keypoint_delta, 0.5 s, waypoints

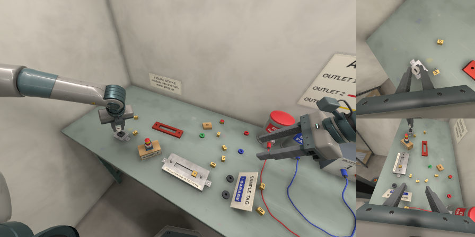R 285 384 257, -50 82 28, 49 0 87, 69. L -304 514 458, -31 91 26, 86 16 47, 26. Base. Head 8 44. Camera 1436, 0 70 72, 100 0 0

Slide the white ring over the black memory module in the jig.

R500500500 L500501499478495491524504516 B500500500 E501500
